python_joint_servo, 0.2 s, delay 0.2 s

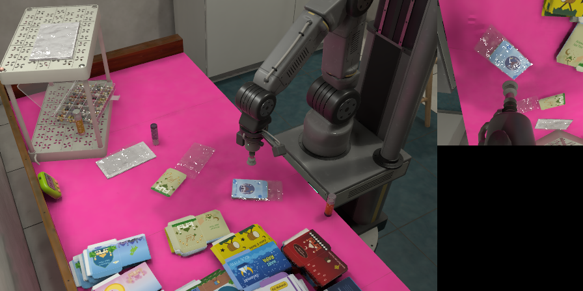R joints -2 -2 11 127 0 54 -100, 383 75 107, 0 0 -100, 92 39 0, 40. Torso joints 268. Base. Camera 880 796 953, -36 -65 -67, -87 49 0
arm.servo_j([-0.038, -0.029, 0.187, 2.223, 0.005, 0.944, -1.754])
arm.gripper.move(0.040)
torso.move(0.268)
base.move(0.000, 0.000, 0.000)

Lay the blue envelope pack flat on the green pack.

arm.servo_j([-0.037, -0.038, 0.185, 2.208, 0.007, 0.973, -1.758])
